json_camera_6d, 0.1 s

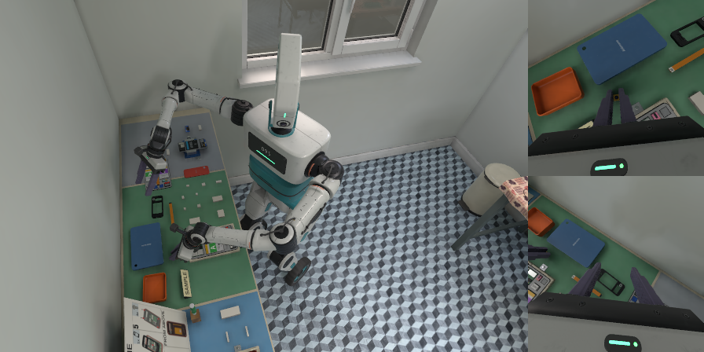R -507 46 1407, -41 80 44, -67 -59 45, 70. L -371 325 1370, -56 47 68, 12 -76 64, 14. Base. Camera 2122, 5 -63 -77
{"right": {"position": [-0.507, 0.046, 1.407], "rotation": [-0.623, 0.107, -0.775, -0.666, -0.592, 0.453], "gripper": 0.070}, "left": {"position": [-0.371, 0.325, 1.370], "rotation": [-0.817, -0.442, -0.371, 0.124, -0.762, 0.635], "gripper": 0.014}, "base": [0.000, 0.000, 0.000]}

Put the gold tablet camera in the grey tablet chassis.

{"right": {"position": [-0.507, 0.046, 1.407], "rotation": [-0.623, 0.107, -0.775, -0.666, -0.592, 0.453], "gripper": 0.070}, "left": {"position": [-0.366, 0.310, 1.358], "rotation": [-0.816, -0.429, -0.386, 0.102, -0.766, 0.634], "gripper": 0.012}, "base": [0.000, 0.000, 0.000]}
